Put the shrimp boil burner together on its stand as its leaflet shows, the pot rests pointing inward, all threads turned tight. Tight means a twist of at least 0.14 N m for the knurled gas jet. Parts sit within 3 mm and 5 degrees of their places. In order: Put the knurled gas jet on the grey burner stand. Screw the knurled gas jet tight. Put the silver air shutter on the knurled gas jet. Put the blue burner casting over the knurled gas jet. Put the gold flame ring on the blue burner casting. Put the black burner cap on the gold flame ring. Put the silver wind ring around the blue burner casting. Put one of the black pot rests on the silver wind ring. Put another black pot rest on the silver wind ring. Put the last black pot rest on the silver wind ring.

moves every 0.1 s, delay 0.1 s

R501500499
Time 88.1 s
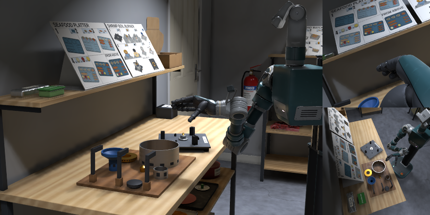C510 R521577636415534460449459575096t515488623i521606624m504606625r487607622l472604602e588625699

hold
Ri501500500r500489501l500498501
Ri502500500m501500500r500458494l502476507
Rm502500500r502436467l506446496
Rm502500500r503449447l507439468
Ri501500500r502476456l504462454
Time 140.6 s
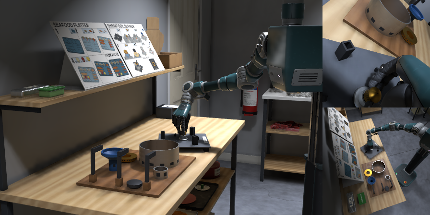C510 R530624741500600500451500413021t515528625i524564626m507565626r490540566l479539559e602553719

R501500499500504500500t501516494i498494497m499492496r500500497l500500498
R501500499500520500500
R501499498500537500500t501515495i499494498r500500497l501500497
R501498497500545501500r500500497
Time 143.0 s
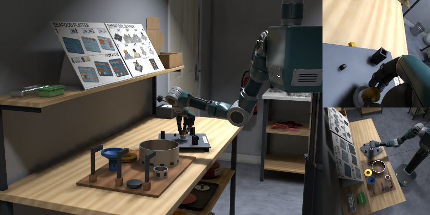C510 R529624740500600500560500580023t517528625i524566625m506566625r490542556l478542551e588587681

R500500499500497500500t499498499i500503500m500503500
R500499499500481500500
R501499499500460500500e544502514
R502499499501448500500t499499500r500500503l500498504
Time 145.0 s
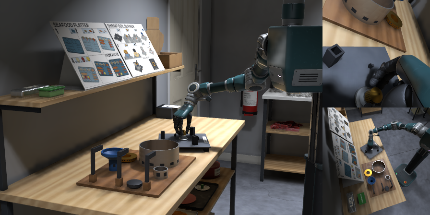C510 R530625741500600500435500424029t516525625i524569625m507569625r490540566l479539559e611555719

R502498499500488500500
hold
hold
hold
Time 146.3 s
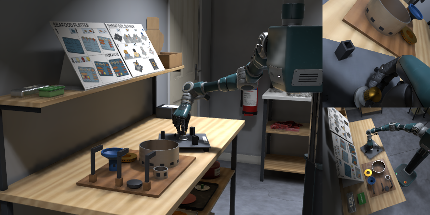C510 R530625741500600500449500414019t515530625i524564625m506565625r490540565l479539558e602554719

R501498497500539500500i499493498r500500497
R501498497500544500500r500500497l501501497
R501498497500544500500t502517495i498492498m500491497
R501499497500542500500t503520493i498491497r500500497l500500498
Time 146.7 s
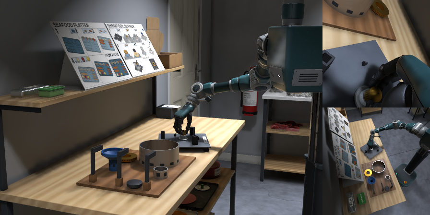C510 R530625741501600500411501454018t514531624i524563625m506565625r491540561l479540555e617555719

R500499497500540501500t504521493i498490497m499489496r500500497l500500498e525504492
R500499497500540501500l500500498e519523481
R500498497500541501500r499501498l500501498e513534474
R500498498500542500500
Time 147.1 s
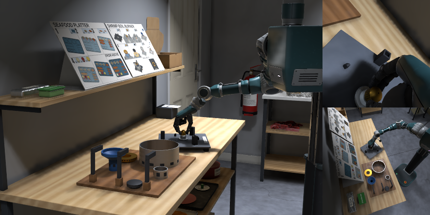C510 R530625741500600499401500514018t514531624i524563625m505565625r491540558l479540553e629558715

R500498498500541500500t503516495i499492498m500491497r500501499
R500498498501526500500t501505499i500497499m500497499r501500500
R500498499501509500500t500499500i500500499m500501500r501499501l500499501
Rt500498500i500501500r500499501
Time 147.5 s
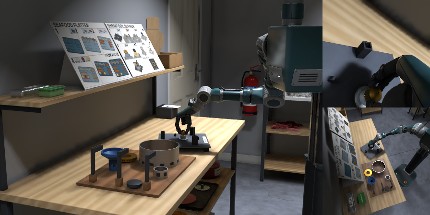C510 R529625740500600500417500556019t514531624i524564626m505566626r491541558l479541552e630571704

Rt500498500i499502500m500501500
Rt500498500i499502500m500502500
R501499499500496500500t500497500i500504500m500504500
R501500498500481499500i500503500
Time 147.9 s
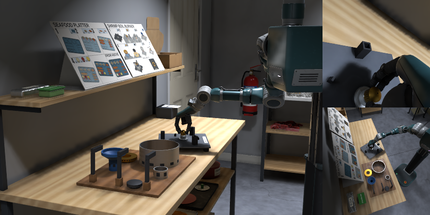C510 R529624740500600500417500556024t514528624i523567625m505568626r491540558l479540553e630571704

R501501498500465499500t501497500m500501499r500500502l500500502e502467527
R501500500500460500500r500500503l500500503
R501500501500461500500m501499500r500499503
R501499500501461500500r500500502e482487514
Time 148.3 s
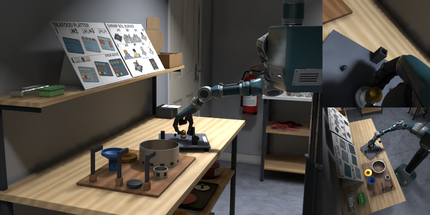C510 R530625740501600500401501511030t514525624i523569625m505570625r491540561l478539555e630560713

R500498500500459501500r500500502l500500502
R500499499500458501500r500500502
R500499500500457501500r500500502
R501499500500456500500r500500502l500500502
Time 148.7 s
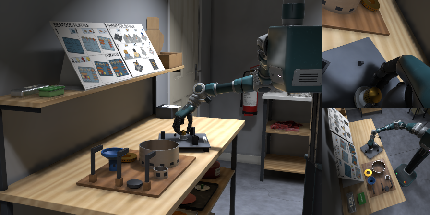C510 R530625741500600500413500451030t515525624i523569625m506570626r491539563l478539557e621556718

R501499500501456500500r499501502l501500502
R501499500501467500500
R501498499500485499500
Rr500500501
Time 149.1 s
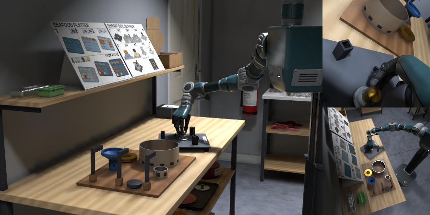C510 R529625741499600500450500413030t515525624i523569625m506570626r490540565l479539559e603555719

R503499499
hold
hold
Rt500504500i500496500m500496500
Rt500505500i500495500m500494500
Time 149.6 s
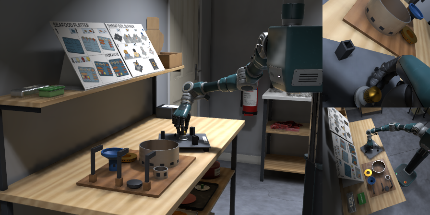C510 R530625741500600500451500413030t515525624i523569625m506570626r490540566l479539559e602554719

Rt500505500i500495500m500494500
Rt500505500i500494500m500494500
Rt501504499i500497499m500496498
R502499499500502501500t502516495i499493497m499492496r500501498l500500498
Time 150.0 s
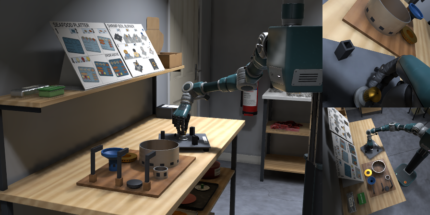C510 R529625741500600500450500413021t515529625i524564626m507565627r490540566l479539559e602554719

R502499498500517500500t503526490i498488496m499487494r500500497
R502499498500533500500t503529488i498486495m499486493l501500497
R502498497500541501500m500485494r500500497
R501498497500543501500i498486495r500500497l501501498
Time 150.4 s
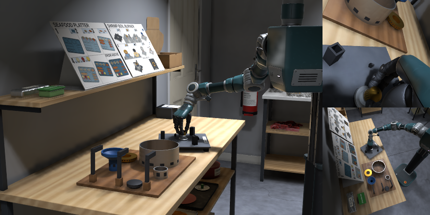C510 R530625741500600500425500434017t515531624i524563625m506564625r490540563l479540557e610555719

R500498497499542500500r500500497l500500498
R501498497499540500500r500500497l500500498
R501498496500535500500
R500498496500529500500t506528489m498484493r500501497l500501498
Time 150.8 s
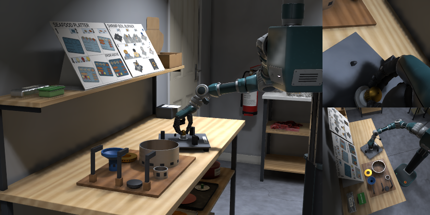C510 R530625741501600500401500488017t512531624i524562625m507565626r490540560l479540554e626555717

R500498497500525500500
R500498498500525500500t510528489m498482492l500501498
R500498498500525500500
R500498499500525500500t513528489r500501499
